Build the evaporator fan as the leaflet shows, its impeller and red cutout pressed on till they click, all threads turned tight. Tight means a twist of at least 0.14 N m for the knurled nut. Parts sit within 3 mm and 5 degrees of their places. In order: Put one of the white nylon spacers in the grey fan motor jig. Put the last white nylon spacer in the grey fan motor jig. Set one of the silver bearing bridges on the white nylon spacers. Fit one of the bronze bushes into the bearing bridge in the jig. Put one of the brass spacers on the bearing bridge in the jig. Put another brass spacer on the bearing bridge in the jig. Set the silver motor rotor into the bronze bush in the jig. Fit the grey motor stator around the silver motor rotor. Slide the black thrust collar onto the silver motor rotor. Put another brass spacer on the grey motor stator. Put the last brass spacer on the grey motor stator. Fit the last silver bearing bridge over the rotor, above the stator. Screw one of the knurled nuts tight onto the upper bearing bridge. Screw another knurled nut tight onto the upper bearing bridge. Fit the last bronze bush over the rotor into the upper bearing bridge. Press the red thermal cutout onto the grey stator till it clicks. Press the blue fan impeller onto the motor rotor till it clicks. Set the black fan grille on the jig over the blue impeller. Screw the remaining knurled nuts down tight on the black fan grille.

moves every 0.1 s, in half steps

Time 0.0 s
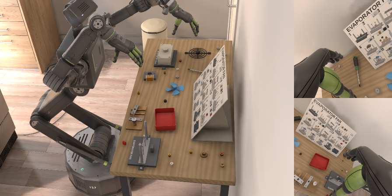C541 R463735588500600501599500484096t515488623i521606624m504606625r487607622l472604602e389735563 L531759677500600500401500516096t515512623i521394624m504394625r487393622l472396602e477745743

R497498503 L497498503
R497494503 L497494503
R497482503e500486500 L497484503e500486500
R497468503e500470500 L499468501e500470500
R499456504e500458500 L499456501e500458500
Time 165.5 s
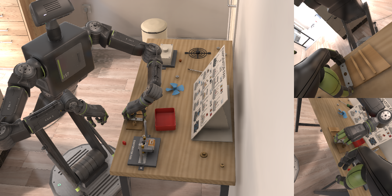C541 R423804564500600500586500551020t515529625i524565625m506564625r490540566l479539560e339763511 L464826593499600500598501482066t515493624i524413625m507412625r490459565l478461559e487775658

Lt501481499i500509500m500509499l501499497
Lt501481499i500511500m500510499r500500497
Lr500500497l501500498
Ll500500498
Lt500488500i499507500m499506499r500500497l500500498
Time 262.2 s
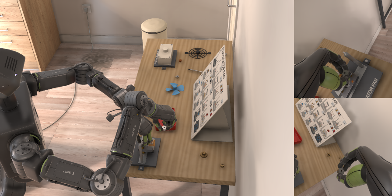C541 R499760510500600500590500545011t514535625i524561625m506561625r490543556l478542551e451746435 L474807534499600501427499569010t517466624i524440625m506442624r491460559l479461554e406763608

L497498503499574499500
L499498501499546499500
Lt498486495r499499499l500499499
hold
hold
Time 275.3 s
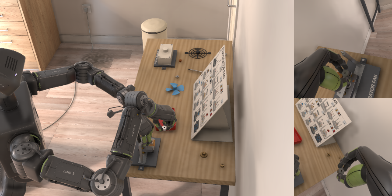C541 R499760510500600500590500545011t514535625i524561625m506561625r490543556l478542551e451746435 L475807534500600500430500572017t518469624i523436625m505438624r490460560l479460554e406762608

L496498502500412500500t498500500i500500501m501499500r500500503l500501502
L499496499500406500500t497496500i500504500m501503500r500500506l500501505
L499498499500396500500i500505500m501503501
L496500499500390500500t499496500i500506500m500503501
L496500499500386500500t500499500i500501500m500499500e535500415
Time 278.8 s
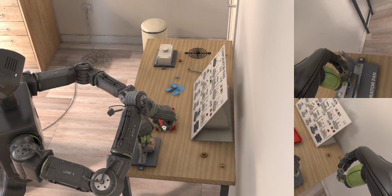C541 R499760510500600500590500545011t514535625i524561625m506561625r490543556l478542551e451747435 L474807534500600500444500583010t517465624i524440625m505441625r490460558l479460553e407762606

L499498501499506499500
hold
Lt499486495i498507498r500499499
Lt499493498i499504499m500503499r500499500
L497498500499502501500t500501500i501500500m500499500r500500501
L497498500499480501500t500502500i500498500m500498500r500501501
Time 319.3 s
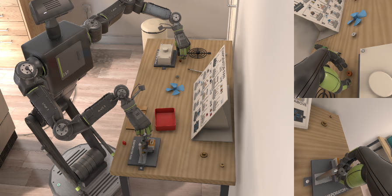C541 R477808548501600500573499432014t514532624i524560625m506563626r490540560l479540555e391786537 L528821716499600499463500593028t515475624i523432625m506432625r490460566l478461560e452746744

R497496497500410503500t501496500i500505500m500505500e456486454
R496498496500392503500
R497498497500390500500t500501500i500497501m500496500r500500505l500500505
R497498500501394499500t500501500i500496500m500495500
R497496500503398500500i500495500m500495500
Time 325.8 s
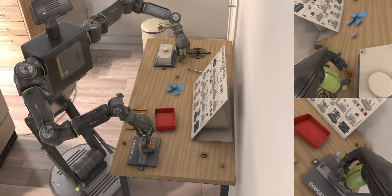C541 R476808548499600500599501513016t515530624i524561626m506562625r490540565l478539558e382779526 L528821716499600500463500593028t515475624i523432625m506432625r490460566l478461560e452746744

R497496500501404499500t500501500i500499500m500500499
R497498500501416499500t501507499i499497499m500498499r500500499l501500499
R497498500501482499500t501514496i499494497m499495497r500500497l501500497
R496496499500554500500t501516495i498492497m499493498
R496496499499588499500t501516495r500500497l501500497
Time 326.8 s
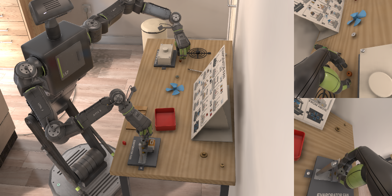C541 R476808548500600500588500453011t515534624i524560625m506559625r491540559l479539554e386781529 L528821716499600500463500593028t515475624i523432625m506432625r490460566l478461560e452746744

R497498500499574499500t501504499i500497499m500498499r500500501l500500501
R497498500500524500500t500499500i500501500m500501500
R497498500500462503500t501497500i500504500m500503500e481490480
R497496497500412503500t501497500i499505500m500504500
R497496497500394500500i500504500
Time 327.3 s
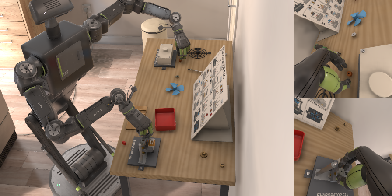C541 R476808548499600499588500453017t515530624i524563625m506563625r491540560l479539555e386781529 L528821716499600499463500593028t515475624i523432625m506432625r490460566l478461560e452746744

R497498497501392499500t500503501i500496500m500497501r499500506l500500505
R499498499500396500500t500504501i500495500
R500496500500402500500t500505500i500495500m500496500
R497498500503404500500i499498499m500499499r500501501
R497498500503408500500t501509497i499496498m500497498r500501498l501500499
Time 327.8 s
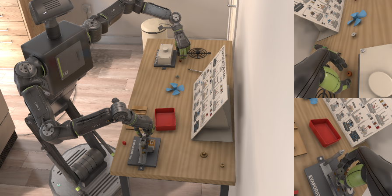C541 R476808548499600499590501543013t515532625i524561626m506560625r490540566l478539559e383776525 L528821716499600500463500593028t515475624i523432625m506432625r490460566l478461560e452746744

R497496500501466499500t501515495i499494498m500494497r500500497l501500497
R499496501500542497500t501516494i499492498m500493497r500500497
R497496500499586499500t501517494r500500497l501500497
R497496500499596499500m500493497r500500497
R499496501500600497500i498492497r500500497l500500498
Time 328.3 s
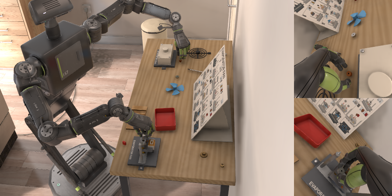C541 R476808548499600499599501514010t515534624i524560625m506560625r490540562l479540556e381777524 L528821716499600500463500593028t515475624i523432625m506432625r490460566l478461560e452746744

R499496501500604497500r500500497l500500498
R499496501501608499500
R499496501500612500500t502515496i499493498m500494498r500500498l500500498
R499496501499582499500t501507498i500497499m500497499r500500499l500500499
R497496500499536499500t501500500i500501500m500501500r500500501l500500501
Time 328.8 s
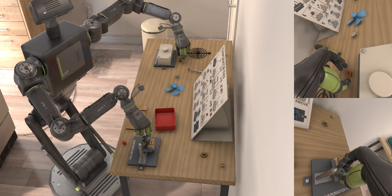C541 R476808548501600499570499428011t513533624i524559625m506560625r490540558l478540553e391781533 L528821716499600499463500593028t515475624i523432625m506432625r490460566l478461560e452746744

R499496499500474500500t501498500i500503500m500502500
R497496497500420503500t501496500i500505500m500504500e459484459
R496498499500394503500t501496499i500505500
R497498497500392500500t501500500i500501500m500501500r500500502l501500502
R499498499501396499500t501505500i500496500m500495500r500501506l501499505
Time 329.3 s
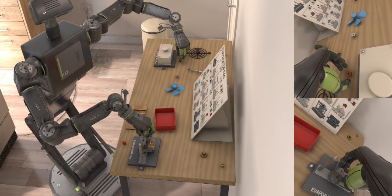C541 R476808548499600499599501487020t514529624i524564625m506564625r490540560l478540555e382778525 L528821716499600500463500593028t515475624i523432625m506432625r490460566l478461560e452746744

R497498500501400499500t501505500
R497498500501404501500t500505500i500496500m500495500
R499498499501406501500t500504499i499500500m500499499r500500501
R497498500501452499500t500510497i499497499m500496498r500500498l500501498
R497498500500528497500t500516494i498494497m500493496r500500497l501500497
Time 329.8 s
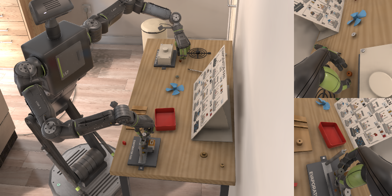C541 R477808548499600500582501557012t516533624i524560625m506560625r490540565l479539558e385774525 L528821716499600500463500593028t515475624i523432625m506432625r490460566l478461560e452746744

R496498499499580499500t500517494l501500497
R497496500500596497500t500517494i499493498m499493497r500500497l501500497
R499496501500600497500t502516495m499492497r500500497e502520510
R500496500501606499500l500500498
R500496500501612499500r500500497l500500498
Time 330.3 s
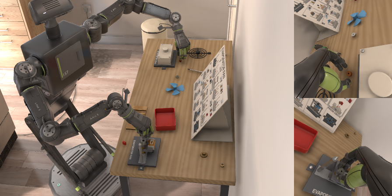C541 R476808548500600500595500469010t514534624i524559625m506559625r490540560l479539554e382778526 L528821716499600499463500593028t515475624i523432625m506432625r490460566l478461560e452746744

R500498500500614500500
R497498500499588499500
R497498500499542499500r499501498l500501498
hold
hold
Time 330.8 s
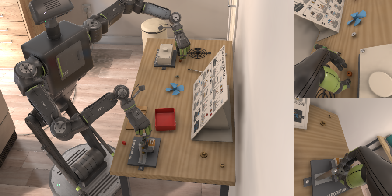C541 R476808548501600500569499428010t513534624i524559625m506559625r490541557l479540552e391781533 L528821716499600500463500593028t515475624i523432625m506432625r490460566l478461560e452746744

Rm500493497r500501499
Rt502508498i499497499m500497499
R497498500500494503500t500499500i500501500m500501500r500500501
R497496500500454503500t500498500i500502500m500502500r500499501
R497496497501410501500t500496500i500504500m500504500
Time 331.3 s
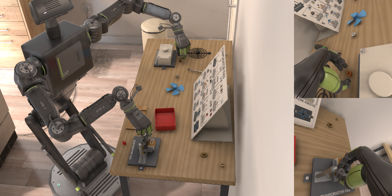C541 R477807548499600500584501445015t514531624i524561625m506561625r490541558l479540551e389780531 L528821716499600499463500593028t515475624i523432625m506432625r490460566l478461560e452746744

R496498499501392499500t500496500i500504500m500504500
R496498499501392499500t501501500i500497500m501500500r500500508l500499508
R499498499501398499500t502507499i499497500m500496499
R500496500501402499500t502514497i499494499m500493498r500500504l500500504
R497498500500402500500t502518495i499493498m500492497r500500497l501501498
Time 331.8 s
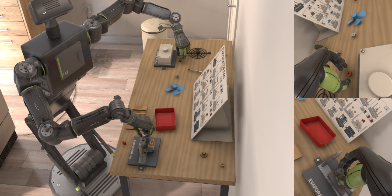C541 R476808548499600499593501537012t515533624i523560625m506561625r490540564l478539558e382776524 L528821716499600500463500593028t515475624i523432625m506432625r490460566l478461560e452746744

R497498500501412499500t501516495r500500497
R499498501501476499500i499493497m500493497r500500497l501501498
R499498501500548500500r500500497l500500498
R497498500499588499500t501516495l500500498
R497496500500598497500r500501497l500500498
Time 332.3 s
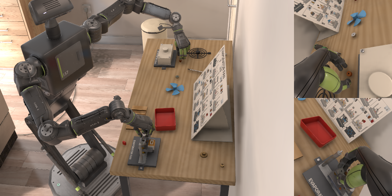C541 R476808548499600500596501530011t514534624i524559624m506560624r490540560l479540554e382776524 L528821716499600500463500593028t515475624i523432625m506432625r490460566l478461560e452746744

R499496501500600497500
R499496501500604500500r500501498l500501498
R499498501500610500500
R499498501499610499500t502513496i499495499m500494498
R497498500499578499500t501506498i499498499m500498499e547502538
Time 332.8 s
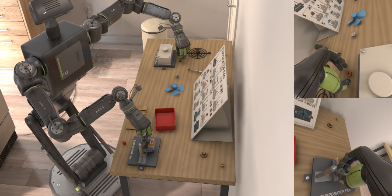C541 R476808548500600500573500432011t513534624i524559625m506561625r490541557l478541552e389779531 L528821716499600500463500593028t515475624i523432625m506432625r490460566l478461560e452746744

R497498500499530499500t500499500i500501500m500501500r500500501l500499501
R499498499500468500500t501497500i500503500m500502500
R497498497500416503500t501496500i500505500m500504500
R494496497499394501500i500503500
R497496497500392500500t502503500i500500501m500498500r500499505l501499504
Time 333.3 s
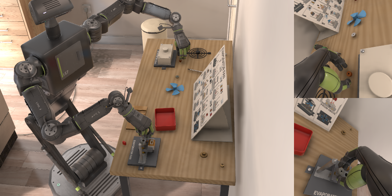C541 R476808548499600499598501478019t513530624i524564625m506565625r490541558l478540553e384778526 L528821716499600500463500593028t515475624i523432625m506432625r490460566l478461560e452746744

R499498499501396499500t502505500i500498501m500496500r500499508l501499507
R499498499501400499500i500497500
R497498500500402500500t500499500i500495500m500496500
R497498500501406499500t500505498i499498499m500498499
R499496499501460499500t499512496i499496498m500496498r500500497l500500498
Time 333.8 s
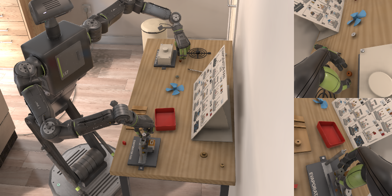C541 R477808548500600500580500560014t516532624i524561625m506560625r490540566l479539560e384774525 L528821716499600500463500593028t515475624i523432625m506432625r490460566l478461560e453746744

R497496500500536500500t500519494i499494497m499495497
R497496500500582500500t500518494i499494498l501500497
R497496500500594497500r500500497l501501497
R500496500500600497500t502515495m500494497
R500496500499606499500i499493498r500500497l500500498e525520523
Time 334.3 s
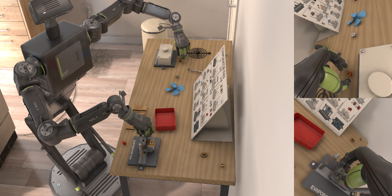C541 R476808548499600500599501487012t514534624i524561625m506561624r491540561l479540555e381776524 L528821716499600499463500593028t515475624i523432625m506432625r490460566l478461560e452746744

R500496500499612499500r500500497l500500498
R500496500499614499500t502514496i499494498m500494498
R497496500499582499500t501506498i499498499m500497499r500501500
R496496499500536500500t500500499i500502500m500501500r500500502l500500501
R497498497500476500500t500498500i500504501m500502500
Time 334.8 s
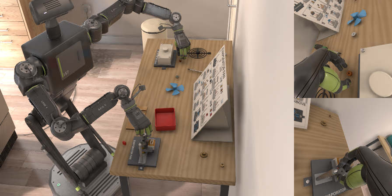C541 R477808548500600500569500428013t514533624i524560624m506562625r491540560l479540554e391780532 L528821716499600499463500593028t515475624i523432625m506432625r490460566l478461560e452746744

R497496497499420501500t500497500i500504500m500503499
R494498497499394501500i500503500m500502500e449482455
R496498496501392501500t501499501i500500501m500500501r500500502l500500503
R499498499503396500500i500497501m500497501r499500505l500499505
R500496500501400499500t501500500i500496500m500496500
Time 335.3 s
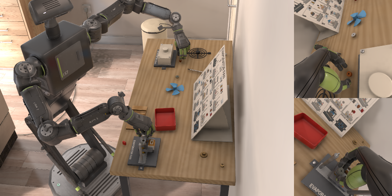C541 R476808548499600499600501505019t515529625i524563626m506563625r491540563l479539557e381776524 L528821716499600500463500593028t515475624i523432625m506432625r490460566l478461560e452746744

R499498501501402499500i500495500m500495500
R497498500501402499500t500505499i500498499m500499499
R496496499501452499500t501510498i499496499m500498499r500501499l501500498
R496496499500530500500t501516495i499494497m500496497r500500497
R496498499499580499500t501515496i499494498m500495498l501500497
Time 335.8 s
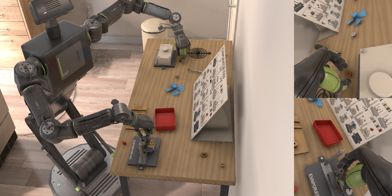C541 R476808548499600499591501542011t515534624i524560625m506560624r490540564l479539558e383774524 L528821716499600500463500593028t515475624i523432625m506432625r490460566l478461560e452746744

R497496500500594497500t501511497m500496498r500500497
R499496501500598497500t502511497i498493498m500495498r500500497l501501497e502522510
R499496501500606500500t502513496i498492497m499494497
R499498501501612499500t502514495r500500497l500500498
R499498501500614497500l500500498
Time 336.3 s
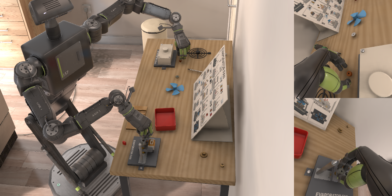C541 R476808548500600500587500450010t514534624i524559625m506560624r490540560l479540554e385779527 L528821716499600500463500593028t515475624i523432625m506432625r490460566l478461560e452746744

R497496500499586499500t502507498i499497499m500497499r500500499l500500499
R497498500499542501500t501500500i500501500m501501500r500500501l500500501
R499498499499482501500t501497500i500503500m501503500
R497496497500424503500t501496500i500505500m501505500l501500501
R496496499501396501500r500500501
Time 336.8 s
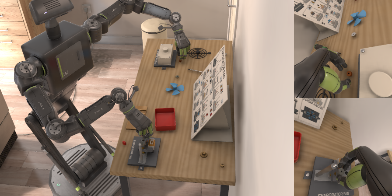C541 R477808548499600499585500447017t514531624i524562625m506563624r490540560l479540555e387779529 L528821716499600499463500593028t515475624i523432625m506432625r490460566l478461560e452746744

R497498497501392499500m500501500e456480462
R497500497500396500500t501504500i500497500m500497501r500500506l500499505
R499498499500400500500
R499496501503402500500t500504501m500496501l500500504
R497498500503404500500t500498500i500496500m500495500
